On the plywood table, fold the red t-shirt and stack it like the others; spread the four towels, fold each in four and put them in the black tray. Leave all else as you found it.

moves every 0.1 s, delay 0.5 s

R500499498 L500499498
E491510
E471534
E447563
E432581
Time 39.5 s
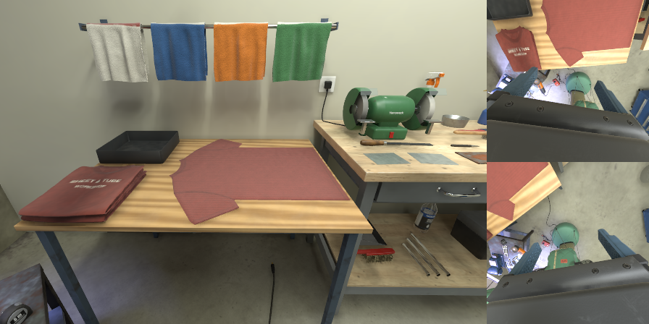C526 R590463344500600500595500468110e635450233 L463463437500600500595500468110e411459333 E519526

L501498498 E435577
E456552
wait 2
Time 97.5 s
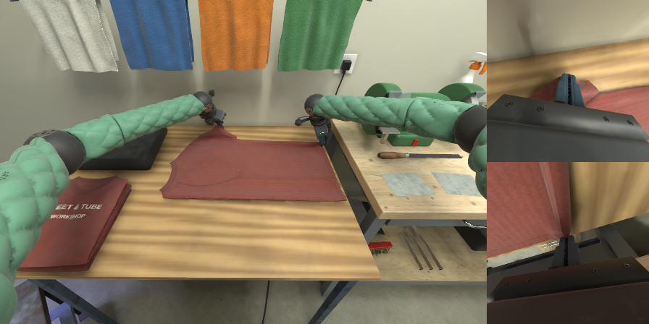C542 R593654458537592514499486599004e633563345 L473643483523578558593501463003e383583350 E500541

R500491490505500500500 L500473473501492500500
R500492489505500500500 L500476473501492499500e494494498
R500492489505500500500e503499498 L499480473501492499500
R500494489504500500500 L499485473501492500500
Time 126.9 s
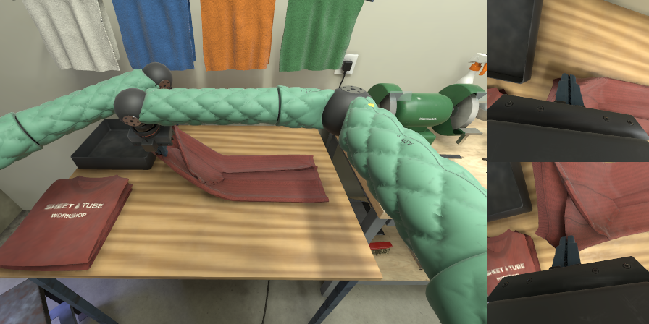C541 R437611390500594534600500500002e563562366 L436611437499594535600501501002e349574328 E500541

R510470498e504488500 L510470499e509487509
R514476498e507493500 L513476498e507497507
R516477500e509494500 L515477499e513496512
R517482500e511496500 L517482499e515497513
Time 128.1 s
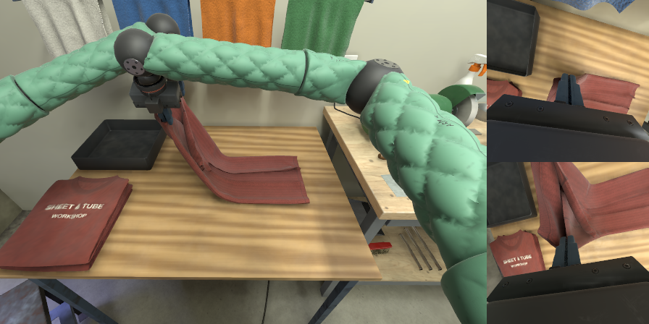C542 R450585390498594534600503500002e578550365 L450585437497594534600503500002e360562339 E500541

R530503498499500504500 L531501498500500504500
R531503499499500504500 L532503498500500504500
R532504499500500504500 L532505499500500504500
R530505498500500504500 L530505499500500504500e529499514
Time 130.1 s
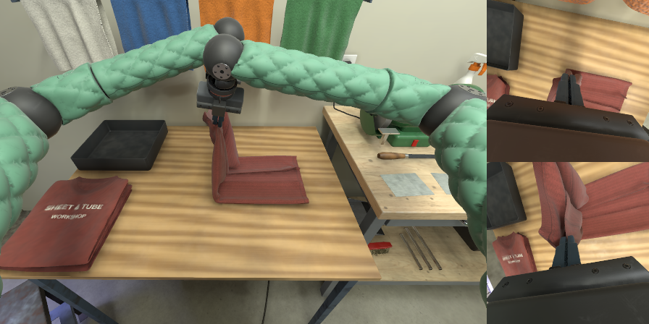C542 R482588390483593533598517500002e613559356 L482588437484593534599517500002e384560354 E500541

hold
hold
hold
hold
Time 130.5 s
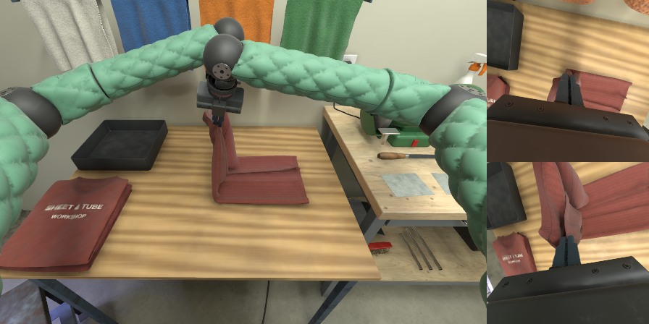C542 R482588390483593533598517500002e613559356 L482588437484593534599517500002e384560354 E500541

hold
hold
hold
hold
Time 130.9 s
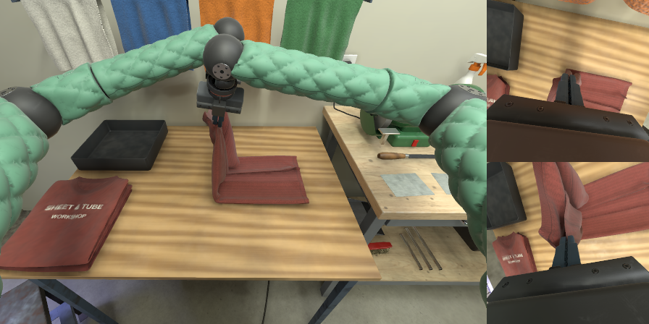C542 R482588390483593533598517500002e613559356 L482588437484593534599517500002e384560354 E500541

hold
R510504499501500502500 L510504499500500502500
R520510499501500504500 L520510499500500504500
R527513498500500505500 L527513498500500505500
R528513499500500505500 L527513498501500505500
R525514498500500504500e527515484 L525514498501500505500
R523515498501500504500e527513483 L524514498500500504500
R523516498501500504500 L524515498500500504500e530505509
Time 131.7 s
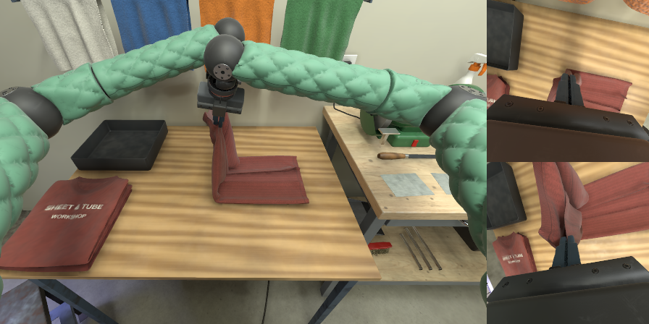C542 R485589390482592534598519500002e619562353 L485589437483593534598518500002e389560356 E500541

R525517499500500504500 L524516498500500504500e530506508
R525517498500500504500 L524517498500500504500e532508508
R525520498500500504500 L526520498500501504500e532510507
R525520499500500504500 L526520498501500504500e534509507
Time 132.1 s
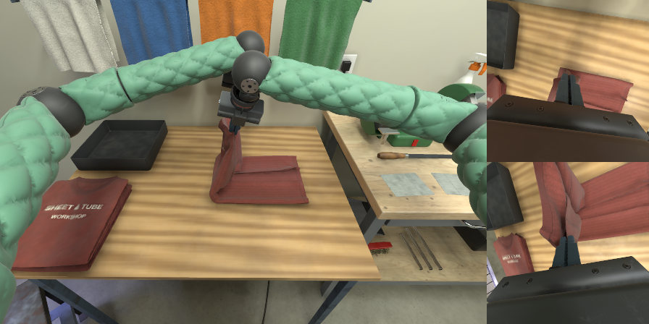C542 R497596390475591534597526501002e631567346 L496596437475591534597526501002e398562360 E500541

R525521498500500504500 L525521498501500504500
R525522498500500504500 L525521498500500504500
R525522498500500504500 L525522498500500504500
R524522498500500504500 L524523498500500504500
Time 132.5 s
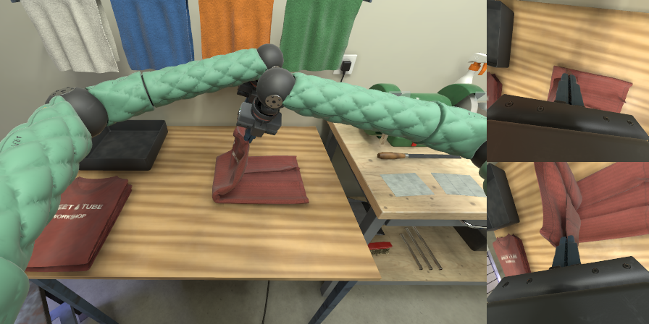C542 R508605390470589535595532501002e644574336 L507605437470589534595532500002e410564363 E500541

R524523498500500504500 L523523498500500504500
R522522498500500504500 L522521498500501504500
R521522498500500504500 L522522498500501504500e536511500
R520523499500500504500 L521523498500500504500e536510499
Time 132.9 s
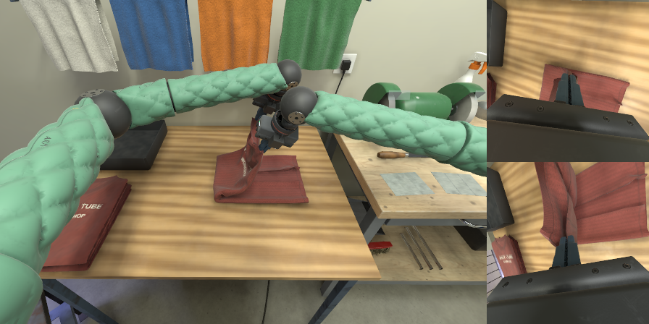C542 R519615389464587534593538501002e655579325 L518615436464587534593538501002e422567365 E500541

R520523499500500504500 L520522498501500504500
R520523498500500504500 L519522499501500504500
R519521498500500504500e511505481 L519521499500500503500
R517521499500500504500e511504482 L518521498500500503500
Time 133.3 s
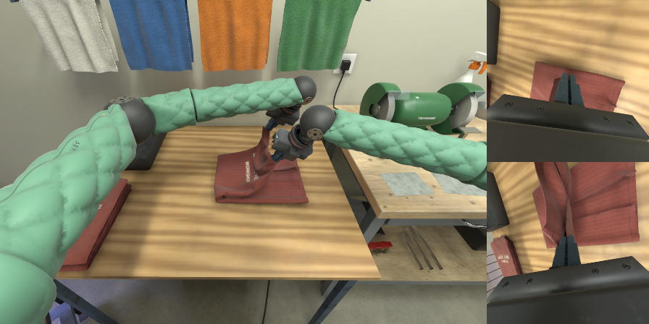C541 R528624389460585534590543501002e663584314 L527624436460585534590543500002e435572366 E500541

R516522499500500504500e509506483 L516521498500500504500
R516521499501500504500e508506484 L515520498500500504500
R515521499501500503500 L514520498500500503500
R514520499500500503500 L513521498500500503500
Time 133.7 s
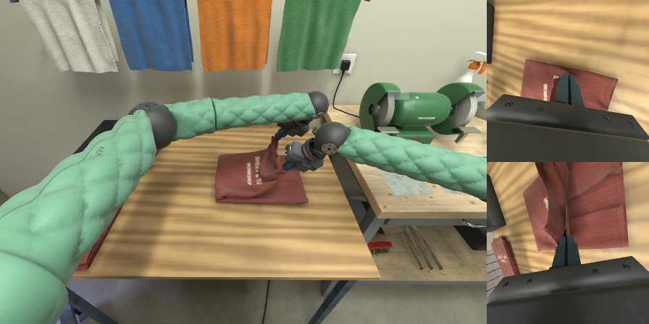C541 R538636389454582534587549501002e670587304 L537636436454582534587549500002e447576365 E500541

R513520498500500503500 L512520499501500503500
R512519498500500503500 L511519499501501503500
R511518498500500503500 L509517498500501503500
R506510499 L506510498
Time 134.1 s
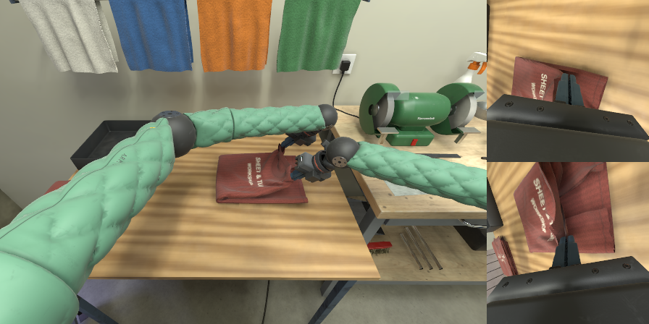C541 R544644389450579535585553501002e674588296 L543644436450580534585553500002e458580363 E500541

L501502499
R498498499
hold
hold
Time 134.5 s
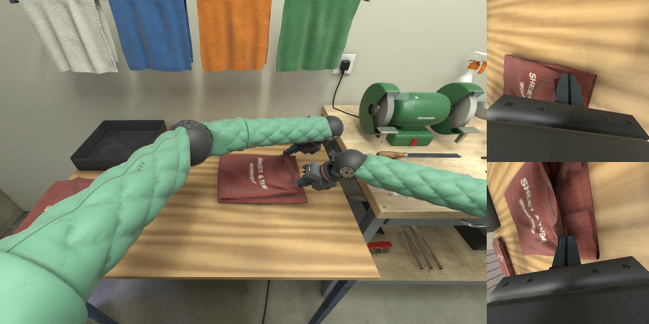C541 R550655389446577534582558501002e676590291 L549655436446577534582558500002e468585360 E500541

hold
R499499500
R498499500 L498499499
hold
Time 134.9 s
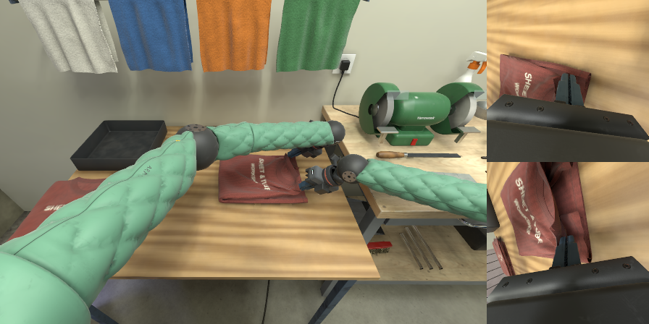C541 R551656389445576534582558501002e676591290 L550656436446577534582558500002e468586360 E500541

R498498499
hold
L499498498
hold
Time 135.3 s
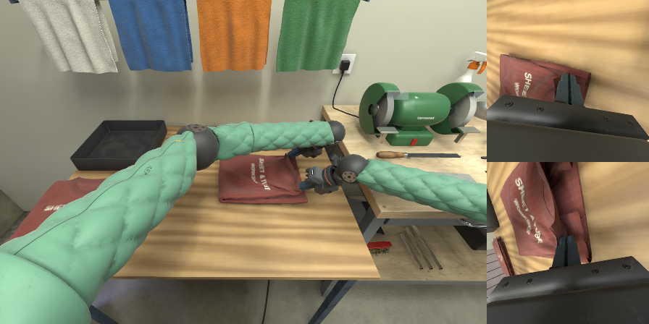C541 R551656389445576534582558501002e676591291 L550656436446577534582558500002e468586360 E500541

hold
R500499496 L500498500
R501499493 L502499500
R501499492 L503499500
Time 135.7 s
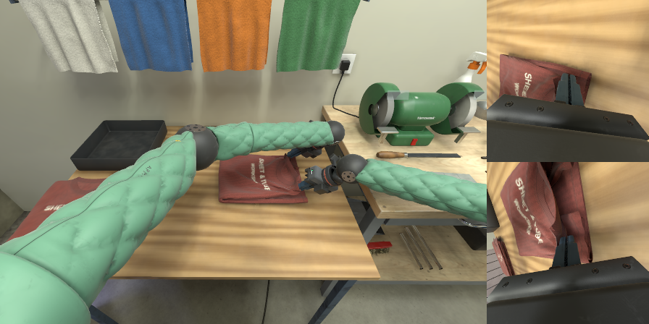C541 R551656389445576534582558501002e676591291 L549656436446577534582558500002e468586360 E500541

R501500492 L503499499
R501500492 L502499500
R501500492 L502500500
R501500493 L502500500e517501495
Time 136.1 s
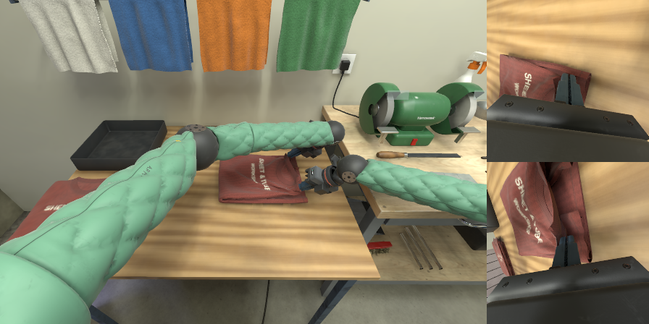C541 R551656388445576534582558501002e676591290 L550656436446577534582558500002e469586360 E500541

R501500493 L502499500
R501499495 L501498500
hold
hold
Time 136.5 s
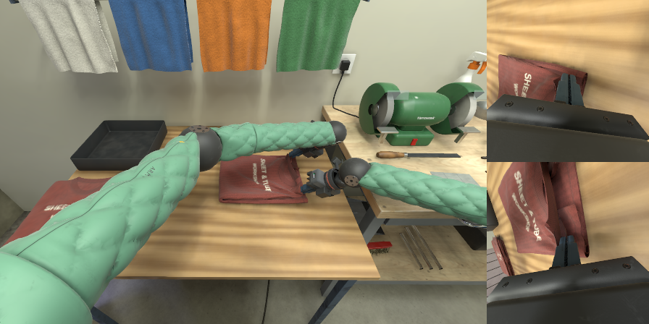C541 R552657385445576534582558501002e677590288 L552657437446577534582558500002e471586359 E500541

hold
hold
R499498498500500500510 L499498499500500500510
R499498498500500500508 L499498499500500500508
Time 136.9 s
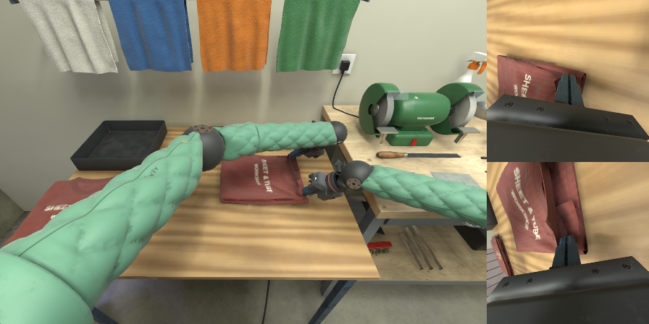C541 R552657384445576534582558501002e678590286 L552657437446577534582558500002e473586359 E500541

hold
hold
R499499499500500500510 L499498499500500500510
L500498499
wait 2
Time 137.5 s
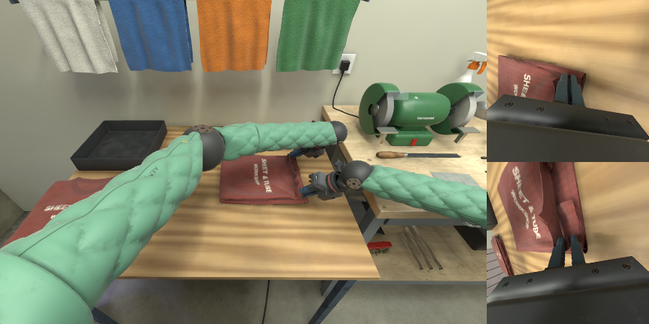C541 R552657383445576534581558501010e678590286 L552657437446577534582558500010e473586359 E500541

hold
hold
hold
hold
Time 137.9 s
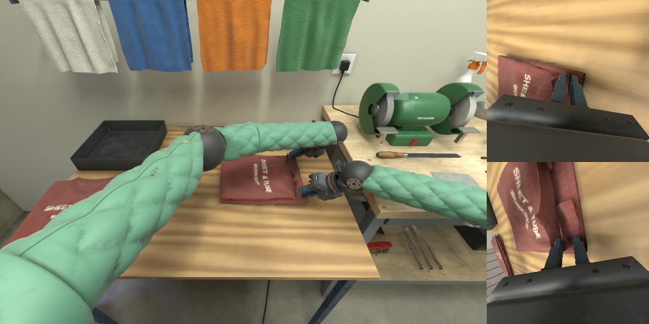C541 R553657384445576534581558501020e678590286 L553657437446577534582558500020e473586359 E500541

hold
hold
hold
hold
hold
R499498498
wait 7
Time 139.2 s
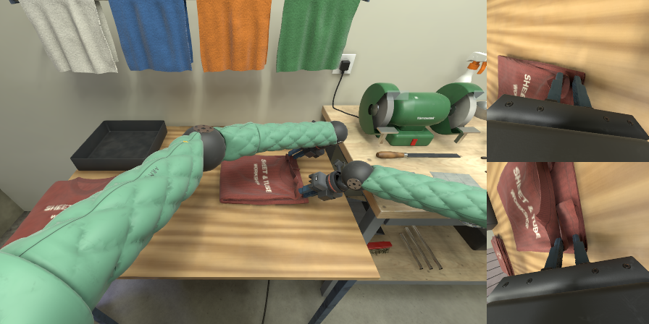C541 R553657383445576534581558501020e678590286 L553657437446577534582558500020e473586359 E500541

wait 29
R500498499500500499500 L500498499500500499500
R503497499500500497500 L504497499501500497500
R507495499500500495503 L508495498501499495503
R511493498500500494500 L511493498500499494500
R513491498500500494500 L513491498500500494504
R512491498499500494500 L511490498500500495500
R509491499499500493507 L508490498500500494506
R505490499500500490500 L504490498500500490500
R501489500500500488507e494495516 L501490498500500487507
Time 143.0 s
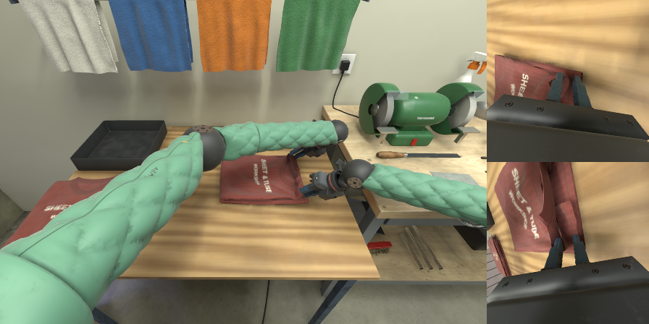C541 R556655383450580534585553501023e679588286 L556655437450580534585553501023e473586359 E500541

R500489500500500487500 L499490498500500487500e484502503
R500488501500500486506 L500489498500500487506
R501487501500500486500 L500486499501500486500
R500487502500500486507 L500486498500500486507
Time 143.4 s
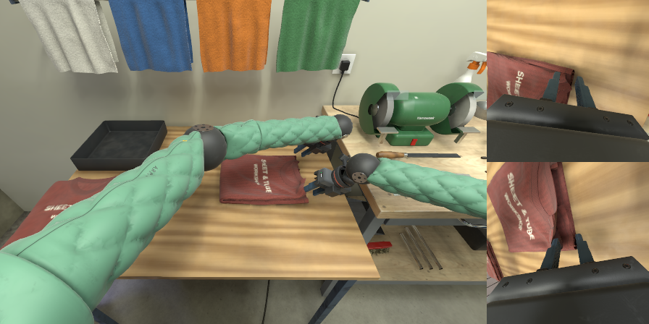C541 R560653383458584534589545500030e679585287 L560652437457584534589545501030e470585360 E500541

R500486502500500487500 L500486498500500487500
R499487502500500488500 L499487498500500488500
R499492500
L499497499500500498500
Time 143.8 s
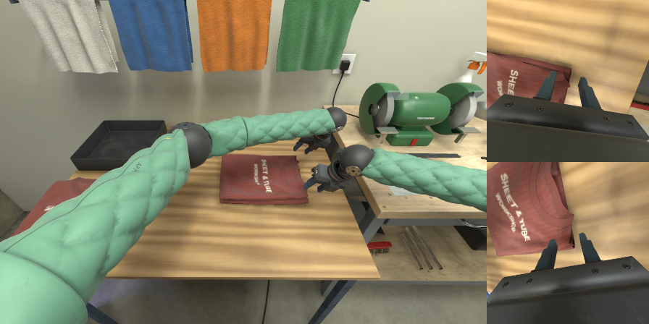C541 R561648384477591534597524500043e676583294 L561647436477591534597524501043e459586362 E500541

hold
R500498499
R499498500501500499500
R496500500499500499504 L496499499499500500504
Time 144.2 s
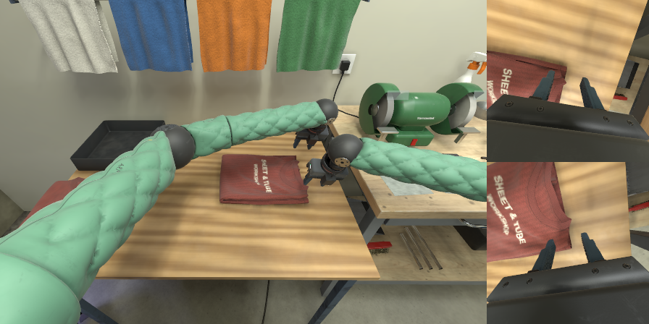C541 R561643384491594533600509500050e673582301 L561643436491594534600509501050e451588362 E500541

R490504499494499499500 L490503499494500499500
R485507499490499498508 L485507500490499498508
R483509500489499498500 L483510500489499498500
R485509500489500498504 L484510499488500499504
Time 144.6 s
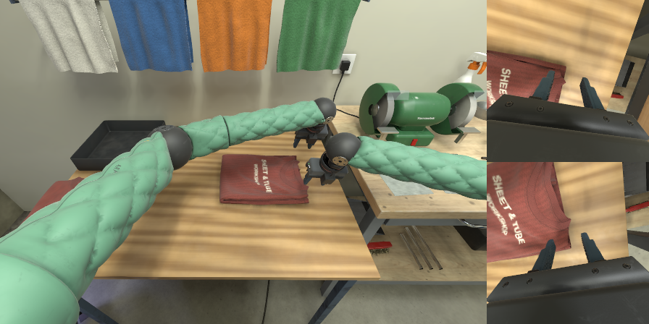C541 R561643385492594534600509500050e673582301 L561643436491594534600509501050e451588362 E500541

R487509499489500497500 L486509498488500499500e508505498
R488509498489499497504 L489508498489499498504
R491509498489499498500 L491508498489499498500
R493509499490499498500 L492509498490499499500
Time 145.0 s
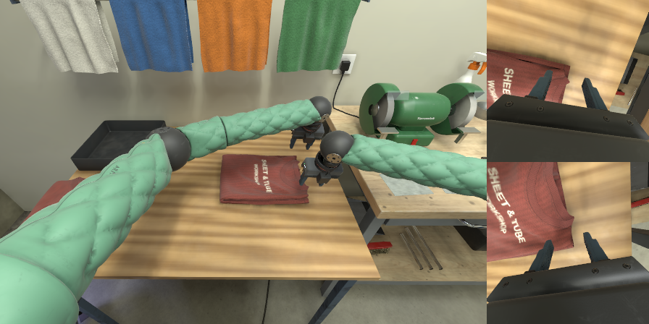C541 R556646385493597522600507501058e668584308 L556646436493597523600507501058e449590362 E500541

R494509499494499499500e488504512 L494509499494500499500
R495509499 L495509499
R496509499 L496509498500500500500
R497510499 L497509498
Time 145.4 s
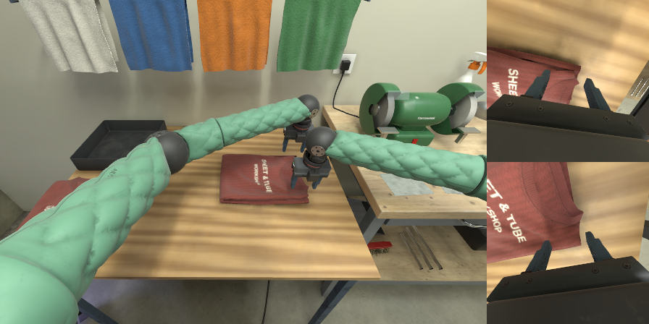C541 R552651384497600506600503501066e661586316 L552651436495600505600505501066e449593361 E500541

R498510499 L498509499
R498508499 L498508500
R498504499 L498504499
hold
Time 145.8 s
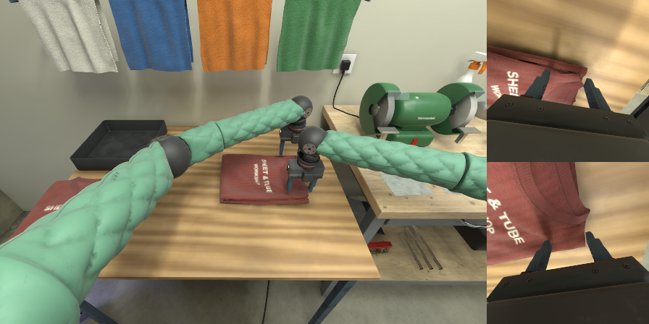C542 R550656384498600500600502501066e658588318 L550656436496600500600504500066e449595360 E500541

hold
hold
hold
R500499499 L499500499
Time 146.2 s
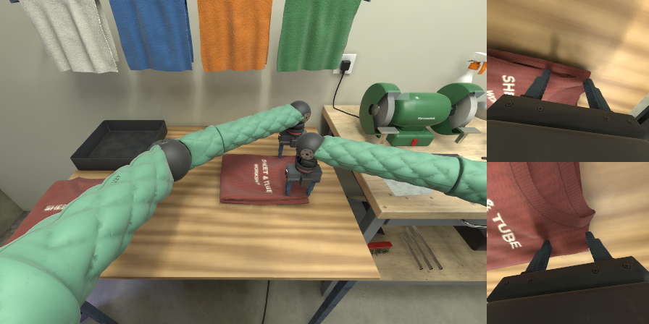C542 R550660384498600500600502501066e657590318 L549659436496600500600504500066e450597359 E500541

R499501499 L499501499
R499502499 L499502499
R499502499 L499502499
R499502499 L499502499
R499502499 L499502499
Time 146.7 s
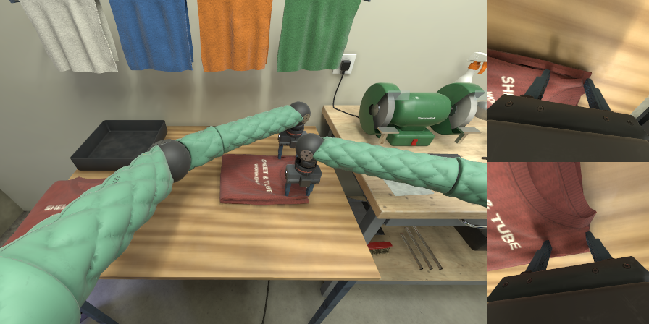C541 R550660384498600500600502501066e657590318 L549660436496600500600504500066e450597359 E500541

R499502499 L499503498
L499502498
R499502499
L499502499
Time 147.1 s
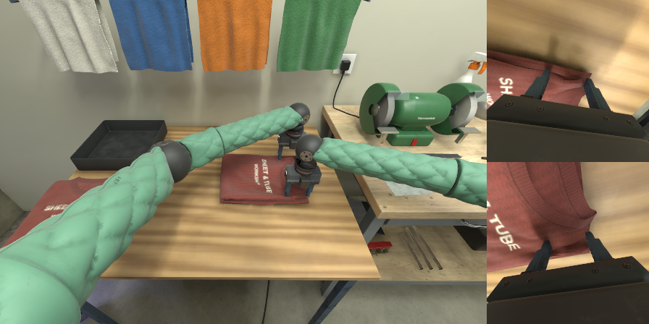C541 R550661384498600500600502501066e657590318 L549661436496600500600504500066e450598359 E500541

hold
R499502499
hold
hold
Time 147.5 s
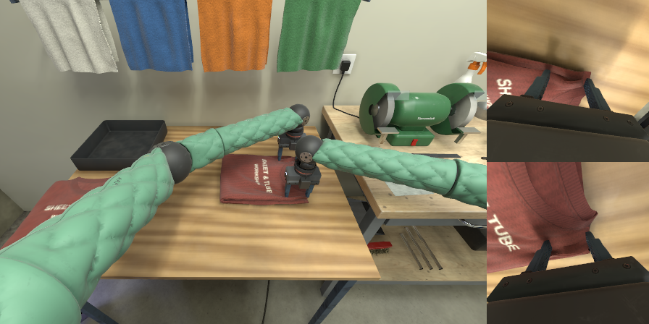C541 R550662385497600500600503501066e657591319 L549662436496600500600504500066e450598359 E500541

L499502499
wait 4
R499502499
hold
hold
R499502499500500499490 L498502499500500500490
R497502499500501500490 L497502499500500500490
R495502499500501500490 L494502499500499501490
R494502499500500500500 L493502498500499501490
R493502499500500500490 L493502498500500500490
R494502499500500500500 L493502499
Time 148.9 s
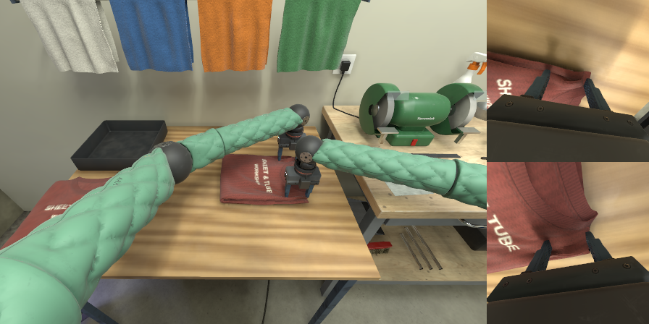C541 R550662385498600500600502501063e657591319 L549662436496600500600504500066e450598359 E500541

R494502499500500500490 L493502499501500501490
R494502499500500500490 L494502499501500501490
R495502498500500500493 L494501499500500501490
R495503498 L494502499
